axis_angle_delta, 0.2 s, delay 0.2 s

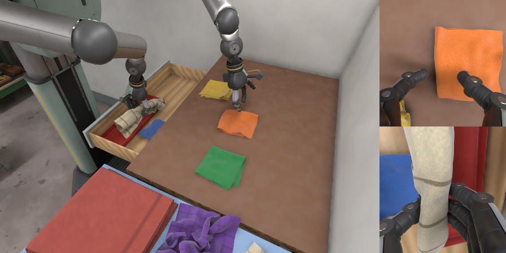R 264 70 776, -17 -1 -98, -98 2 17, 14, tips 0 -30 145, 23 3 146, 0 1 146, -23 1 146. L 690 210 866, 29 1 -96, 2 -100 -1, 40, tips 0 30 145, 23 -102 129, 0 -28 147, -23 -101 131. Base. Camera 844 -506 1429, -34 63 -70, 89 46 -2

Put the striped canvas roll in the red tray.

right position: -1.7 0.1 -1.2; rotation: 0.19 -0.06 0.98 2.6; gripper: 0.0; thumb: 0.0 1.6 -0.5; index: 0.0 -0.6 -0.3; middle: 0.0 -0.7 -0.3; ring: 0.0 -0.6 -0.3
left position: 0.0 0.0 0.0; gripper: 4.0; thumb: 0.0 0.0 0.0; index: 0.0 0.0 0.0; middle: 0.0 0.0 0.0; ring: 0.0 -0.2 -0.1
base: 0.0 0.0 0.0
